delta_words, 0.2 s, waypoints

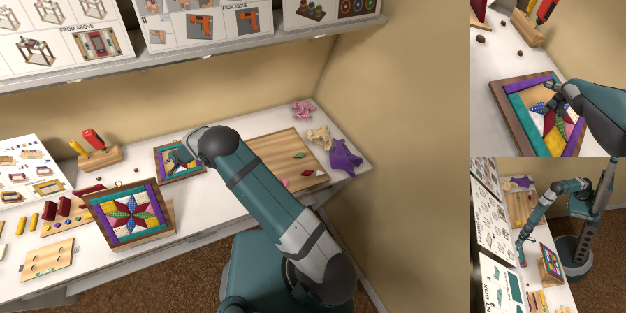R -285 811 488, -1 100 -1, -68 0 74, 0, tips 51 87 91, 15 60 127, 6 44 78. Base. Head 9 56. Camera 864, 0 83 56, 100 0 0

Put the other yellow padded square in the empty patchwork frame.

R right 1 up 7 away 1 tipaway 0t474457490i498493498m500499498 B500500500 E500500
